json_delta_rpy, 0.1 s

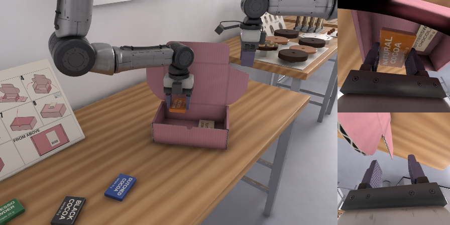R 122 -205 1056, -2 1 -100, 88 -47 -2, 56. L 145 29 917, 0 0 -100, -47 -88 0, 54. Base. Camera -633 305 1351, 83 -25 -49, -30 -95 -1

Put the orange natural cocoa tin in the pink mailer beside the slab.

{"left": {"position": {"x": 0.7, "y": -0.7, "z": -7.3}, "grip": 0.30}}
